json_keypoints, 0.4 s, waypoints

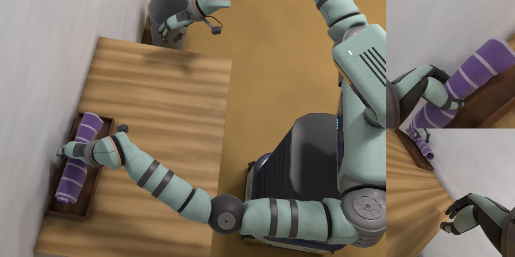R 663 -269 842, 20 8 -98, 92 34 21, 18, tips 13 24 104, 18 55 106, 4 55 105. L 841 160 831, 20 0 -98, -98 1 -20, 38, tips 13 -11 105, 17 -60 105, 4 -61 106. Base. Camera 567 430 1762, -2 -40 -91, -98 -15 9
{"right": {"points": [639.1, -278.2, 958.8, 645.2, -275.3, 837.5, 680.3, -262.5, 845.5], "thumb": [12.9, 24.0, 104.3], "index": [17.9, 54.7, 105.5], "middle": [3.5, 54.9, 105.1]}, "left": {"points": [817.1, 160.1, 949.0, 812.4, 160.7, 825.7, 868.9, 159.9, 837.0], "thumb": [12.8, -10.5, 104.6], "index": [17.2, -60.1, 105.1], "middle": [3.7, -61.4, 105.6]}, "base": [0.0, 0.0, 0.000]}

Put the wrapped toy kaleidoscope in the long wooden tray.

{"right": {"points": [639.1, -278.4, 958.6, 645.2, -275.5, 837.3, 680.1, -262.7, 845.4], "thumb": [12.9, 23.3, 105.0], "index": [17.9, 54.6, 105.5], "middle": [3.4, 55.3, 105.3]}, "left": {"points": [820.8, 159.9, 911.9, 822.7, 159.3, 790.0, 864.6, 157.6, 798.2], "thumb": [13.1, -24.7, 103.2], "index": [17.7, -51.7, 103.5], "middle": [3.8, -56.5, 103.7]}, "base": [0.0, 0.1, 0.000]}
